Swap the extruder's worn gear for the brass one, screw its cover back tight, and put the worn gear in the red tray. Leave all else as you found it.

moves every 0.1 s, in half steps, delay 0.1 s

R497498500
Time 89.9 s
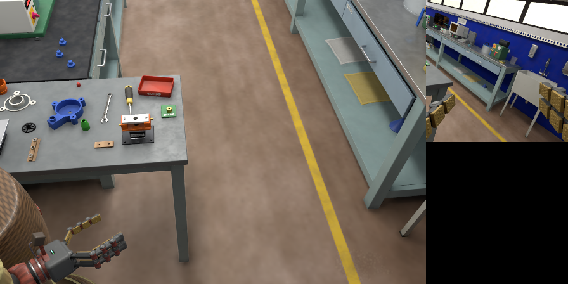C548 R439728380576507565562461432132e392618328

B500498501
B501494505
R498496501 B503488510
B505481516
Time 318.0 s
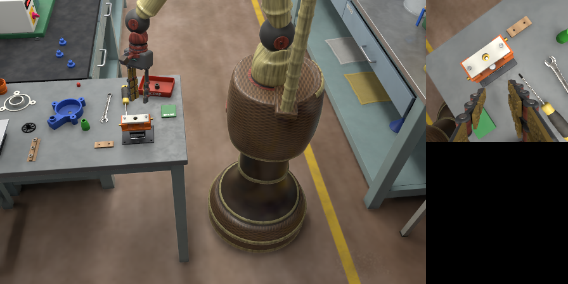C548 R437748529498596471408509539043e513605558

R456512600459456516500
R453514602459456519500
R453518602457458523500
R455524598457460526500
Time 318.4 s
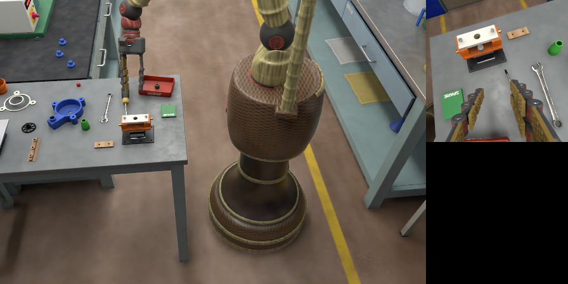C548 R428751548501583444401507508046e499616575

R461536588455464527500
R468548574458468528500
R482554547468478521500
R493550519480486517500
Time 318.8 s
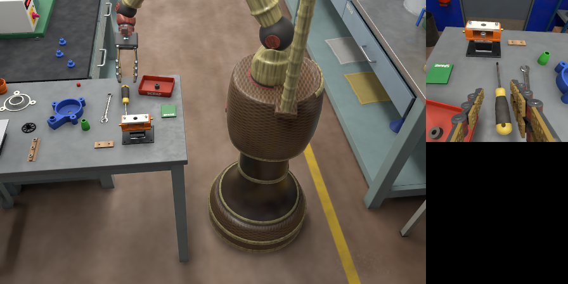C548 R419757566505562422402488484046e484636594

R502530499
R505510496
hold
R502496499500500500500
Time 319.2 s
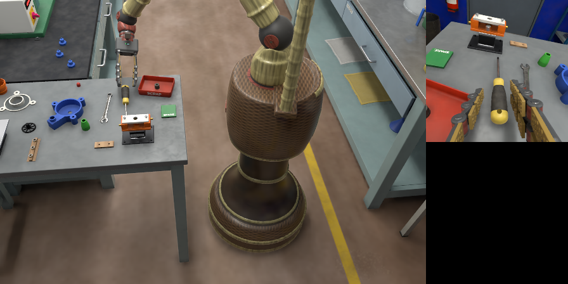C548 R418765569506555416404479480046e480646600

hold
hold
hold
hold
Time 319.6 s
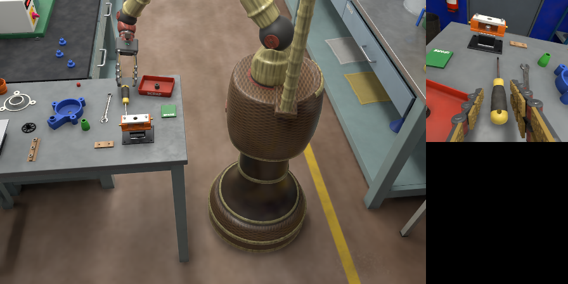C548 R418764569506555416404479480046e479646600

hold
R502498496
R502498496
hold
hold
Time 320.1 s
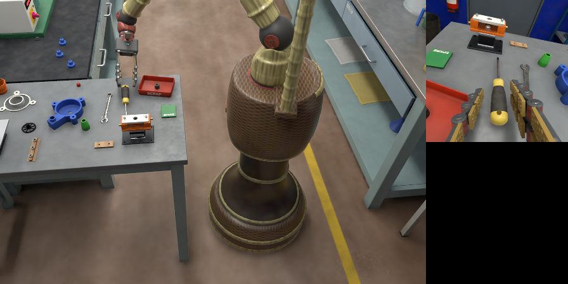C548 R418765569506555416404479480046e479646599

R502502493
R500510487500502500500
R496520483
R494526484500504500500
R494526490
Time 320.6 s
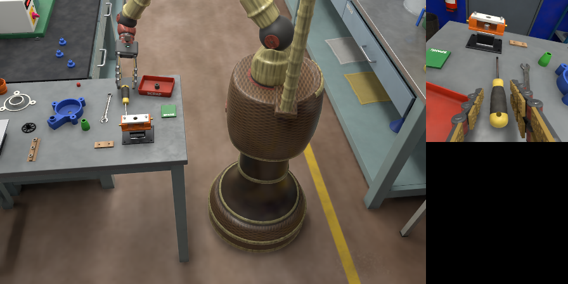C548 R417767567505555416404479481046e478648599

R496522495
R497516500
R500514500
hold
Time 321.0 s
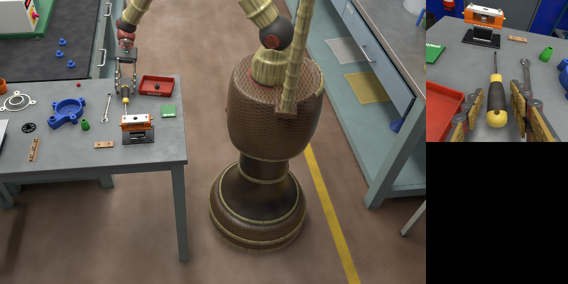C548 R416772565504554416404479482046e476651599

hold
hold
R502496499501500502460
R502496499500500500460
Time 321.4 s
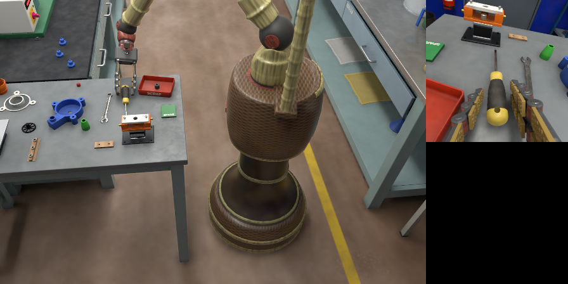C548 R416773565504555416404479482046e476652599

R502496499500500500460
hold
hold
R503498500500500500460
